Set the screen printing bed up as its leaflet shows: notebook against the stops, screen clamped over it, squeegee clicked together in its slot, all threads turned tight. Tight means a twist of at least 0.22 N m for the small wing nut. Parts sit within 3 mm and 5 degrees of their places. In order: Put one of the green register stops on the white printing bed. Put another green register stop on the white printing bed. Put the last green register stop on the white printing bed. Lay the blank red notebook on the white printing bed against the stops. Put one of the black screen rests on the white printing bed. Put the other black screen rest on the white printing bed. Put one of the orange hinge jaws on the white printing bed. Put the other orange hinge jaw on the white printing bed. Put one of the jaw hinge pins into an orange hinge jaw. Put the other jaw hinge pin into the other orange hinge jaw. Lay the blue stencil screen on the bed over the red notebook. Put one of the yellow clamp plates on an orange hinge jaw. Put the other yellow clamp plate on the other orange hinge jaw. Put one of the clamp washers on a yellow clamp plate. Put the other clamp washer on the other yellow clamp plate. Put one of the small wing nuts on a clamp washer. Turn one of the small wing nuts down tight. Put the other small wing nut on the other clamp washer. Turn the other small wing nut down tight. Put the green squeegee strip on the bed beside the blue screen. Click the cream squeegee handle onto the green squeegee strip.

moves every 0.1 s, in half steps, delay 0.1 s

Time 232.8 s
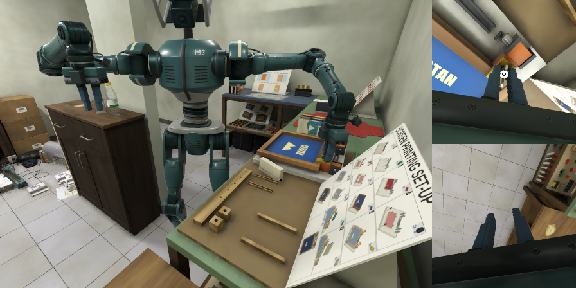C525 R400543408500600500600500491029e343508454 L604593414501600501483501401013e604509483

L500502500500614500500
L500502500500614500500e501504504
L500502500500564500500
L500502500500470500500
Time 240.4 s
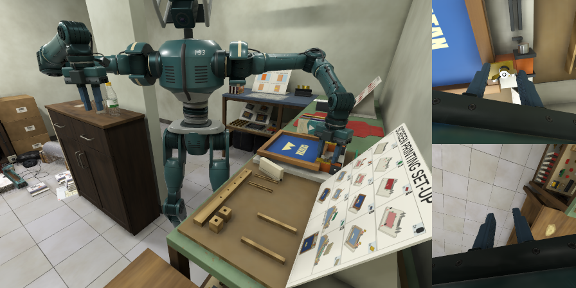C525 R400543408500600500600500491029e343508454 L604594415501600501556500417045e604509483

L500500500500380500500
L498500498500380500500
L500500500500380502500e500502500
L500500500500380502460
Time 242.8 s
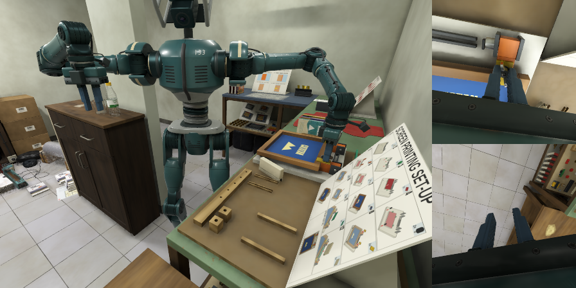C525 R400543408500600500600500491029e343508454 L604594415501600501438502421012e604509483

L500500500500450500533e501506506
L500500500500400500500
L500500500500380500500
L500500500500378500500
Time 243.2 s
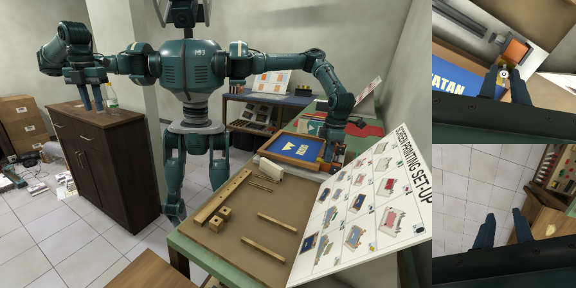C525 R400543408500600500600500491029e343508454 L604594415501600501481501402026e604509483

L500500500500380500500
L500500500500380500500e500502500
L500500498500380500500
L500500500500380500500
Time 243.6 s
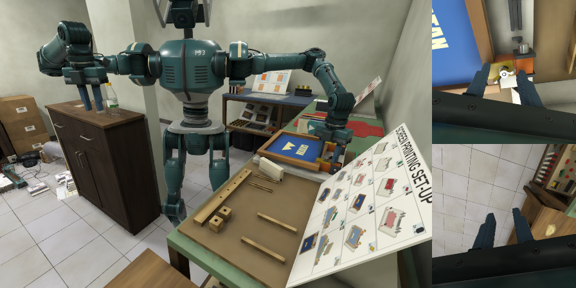C525 R400543408500600500600500491029e343508454 L604594415501600501565500424045e604509483

L500500500500378500500e501504504
L500500500500378500500
L500500500500378500500
L500500500500380500460
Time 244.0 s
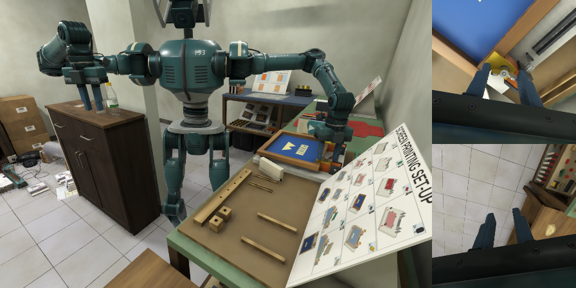C525 R400543408500600500600500491029e343508454 L604594415502600501600498503045e604510483

L500500500500380500460
L500500500500396502460
L500500500500478502466e501506504
L500500500500568500500
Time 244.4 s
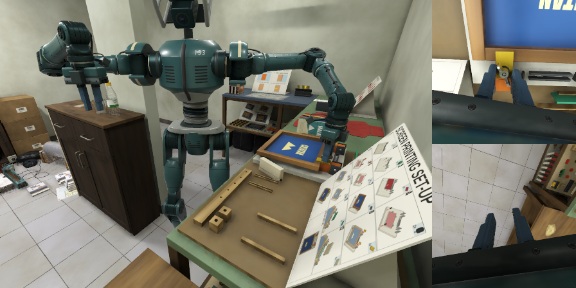C525 R400543408500600500600500491029e343508454 L604594415501600501570499571021e604509483

L500500500500614500500
L500500500500622500500
L500500500500620500500
L500500500500622500500
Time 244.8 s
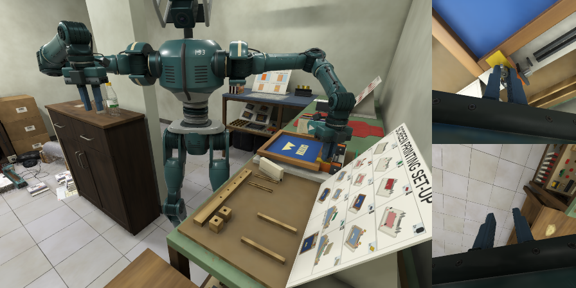C525 R400543408500600500600500491029e343508454 L604594415501600501600499500012e604509483

L500500500500622500500e501504504
L500500500498622500500
L500500500498622500500
L500500500500620500500
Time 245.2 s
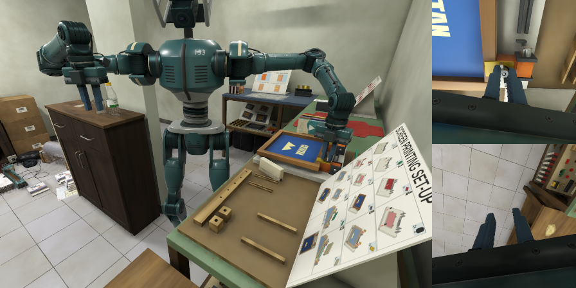C525 R400543408500600500600500491029e343508454 L604594415501600501562500421012e604510483

L500500500500620500500
L500500500498622500500
L500500500498622500500e500504500
L500500500500622500500
